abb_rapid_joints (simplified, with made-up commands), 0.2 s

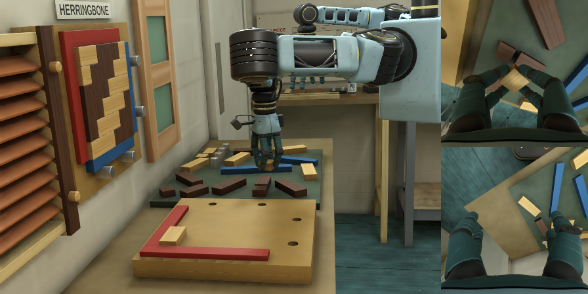R joints 107 45 -94 95 102 -97 -40, 493 -196 248, 0 0 -100, 0 100 0, 112, tips 19 -66 131, 19 66 131, -19 66 131, -19 -66 131. L joints 107 64 -118 129 -93 75 29, 373 222 97, 0 0 -100, 83 -56 1, 13, tips 19 14 130, 19 -15 130, -19 -15 130, -19 14 130. Torso joints 749. Base. Camera -368 1252 462, 64 -73 -24, -76 -64 -7
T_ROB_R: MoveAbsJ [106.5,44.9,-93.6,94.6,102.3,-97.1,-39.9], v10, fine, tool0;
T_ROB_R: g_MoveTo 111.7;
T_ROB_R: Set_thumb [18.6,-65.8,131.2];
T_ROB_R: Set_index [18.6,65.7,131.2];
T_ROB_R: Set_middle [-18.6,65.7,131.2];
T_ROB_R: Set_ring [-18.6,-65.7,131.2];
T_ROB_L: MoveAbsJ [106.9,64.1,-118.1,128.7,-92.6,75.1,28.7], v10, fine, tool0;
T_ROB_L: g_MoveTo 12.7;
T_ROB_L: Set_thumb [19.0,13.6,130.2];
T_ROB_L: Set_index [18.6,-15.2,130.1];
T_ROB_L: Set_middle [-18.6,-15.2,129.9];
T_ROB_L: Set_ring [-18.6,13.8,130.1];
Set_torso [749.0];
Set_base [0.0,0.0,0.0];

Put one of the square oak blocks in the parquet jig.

T_ROB_L: MoveAbsJ [108.5,78.6,-119.8,131.5,-95.5,78.9,6.2], v300, fine, tool0;
T_ROB_L: g_MoveTo 0.0;
T_ROB_L: Set_thumb [18.6,6.8,127.7];
T_ROB_L: Set_index [18.6,-4.3,125.8];
T_ROB_L: Set_middle [-18.6,-5.2,125.7];
T_ROB_L: Set_ring [-18.6,4.0,126.4];
Set_base [0.1,0.0,0.0];
